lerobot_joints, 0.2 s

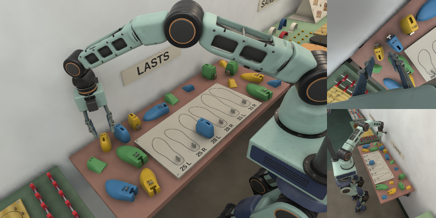R joints -36 61 -1 54 1 66 60, 569 380 99, -1 0 -100, -43 -90 1, 53. Torso joints 377. Base. Camera -107 615 724, 60 -48 -64, -68 -73 -10
{"j1.pos": -35.7, "j2.pos": 60.9, "j3.pos": -1.2, "j4.pos": 54.1, "j5.pos": 1.4, "j6.pos": 65.6, "j7.pos": 60.1, "grip.pos": 38, "t1.pos": 376.8, "forward.pos": 0.0, "left.pos": 0.0, "turn_left.pos": 0.0}

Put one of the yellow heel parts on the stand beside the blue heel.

{"j1.pos": -35.9, "j2.pos": 62.7, "j3.pos": -1.3, "j4.pos": 52.0, "j5.pos": 1.4, "j6.pos": 65.4, "j7.pos": 60.3, "grip.pos": 38, "t1.pos": 376.8, "forward.pos": -0.2, "left.pos": -0.3, "turn_left.pos": 0.0}
